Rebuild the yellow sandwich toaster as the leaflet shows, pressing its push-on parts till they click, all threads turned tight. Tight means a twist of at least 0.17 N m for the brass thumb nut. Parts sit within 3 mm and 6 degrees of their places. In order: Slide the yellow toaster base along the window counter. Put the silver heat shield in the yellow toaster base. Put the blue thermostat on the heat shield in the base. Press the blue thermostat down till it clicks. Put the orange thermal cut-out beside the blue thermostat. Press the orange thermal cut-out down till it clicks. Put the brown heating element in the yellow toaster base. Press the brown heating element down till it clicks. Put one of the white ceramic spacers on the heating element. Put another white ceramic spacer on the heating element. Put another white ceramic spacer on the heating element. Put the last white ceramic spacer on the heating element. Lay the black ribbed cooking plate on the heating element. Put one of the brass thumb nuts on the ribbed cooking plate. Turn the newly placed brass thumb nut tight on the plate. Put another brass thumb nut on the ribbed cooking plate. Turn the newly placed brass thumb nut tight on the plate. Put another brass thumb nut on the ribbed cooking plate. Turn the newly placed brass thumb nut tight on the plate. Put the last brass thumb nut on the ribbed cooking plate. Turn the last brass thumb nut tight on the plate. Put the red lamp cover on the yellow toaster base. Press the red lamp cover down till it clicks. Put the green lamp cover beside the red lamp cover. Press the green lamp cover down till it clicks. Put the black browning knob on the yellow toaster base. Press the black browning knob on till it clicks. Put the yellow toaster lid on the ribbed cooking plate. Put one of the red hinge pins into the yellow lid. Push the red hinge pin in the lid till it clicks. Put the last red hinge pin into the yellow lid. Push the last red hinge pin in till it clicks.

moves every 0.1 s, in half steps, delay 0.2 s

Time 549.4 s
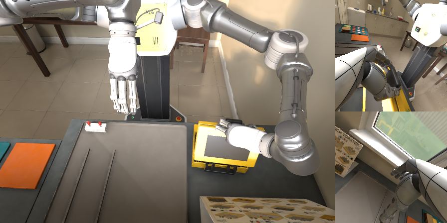C550 R477598350500600500497500400104t509490633i525612635m507613635r489613631e391553383 L557639353508565576599500489049t513481634i526416635m507416636r489453560e592591393

L497504504t504445476
L497504504t504445476
Lt504445476
Lt504445476
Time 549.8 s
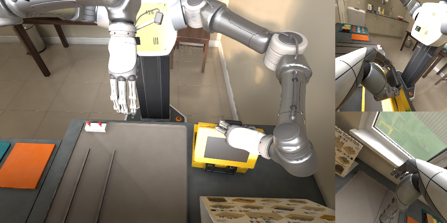C550 R477598350500600500497500400104t509490633i525612635m507613635r489613631e391553383 L557641353508565576599500489049t513481634i526416635m507416636r489453560e592592393

Lt504445476
Lt504445476
Lt504445476
Lt504445477
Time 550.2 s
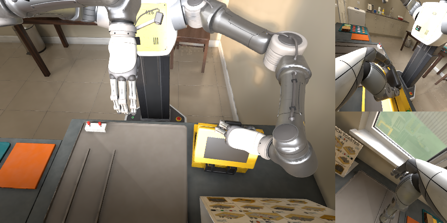C550 R477598350500600500497500400104t509490633i525612635m507613635r489613631e391553383 L557641353508565576599500489049t513481634i526416635m507416636r489453560e592592393

L498494502t504445477
Lt504445476
Lt504445476
Lt504445476
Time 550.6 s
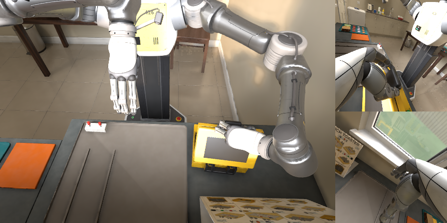C550 R477598350500600500497500400104t509490633i525612635m507613635r489613631e391553383 L557641353508565576599500489049t513481634i526417635m507416636r489453560e592592393

Lt504445477
Lt504445477
L499504504t504445476
L499518506494500501500t504445476e498506498
